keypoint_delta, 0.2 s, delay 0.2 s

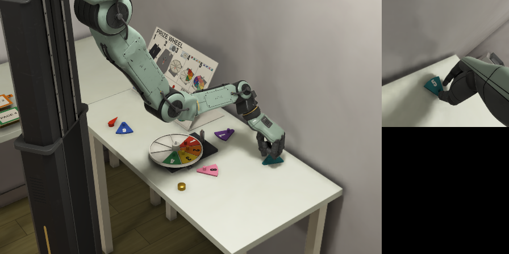R 277 1329 1772, 0 100 0, 87 0 -49, 8, tips 19 37 149, 21 76 150, 8 53 90, -13 49 80. Base. Camera 1367, 0 56 83, 100 0 0

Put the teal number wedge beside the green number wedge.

R501511500507501497493501505t500509500i501493500m500500500r500500499 B500500500
